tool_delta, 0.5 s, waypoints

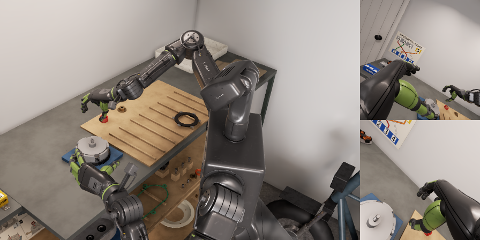R -256 941 1319, -27 95 13, -89 -30 34, 57, tips 15 11 124, 24 82 125, 7 83 125, -10 40 66, -21 39 60. L -171 803 904, -5 24 97, 97 24 -1, 96, tips 15 12 123, 21 -106 124, 4 -106 125, -13 -107 122, -28 -104 102. Base. Camera 1107, 5 58 81, 100 -9 0

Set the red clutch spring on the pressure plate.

R406525525498500500501t500500500i500500500m500500500r500500500l499500499 L500499500 B500500500
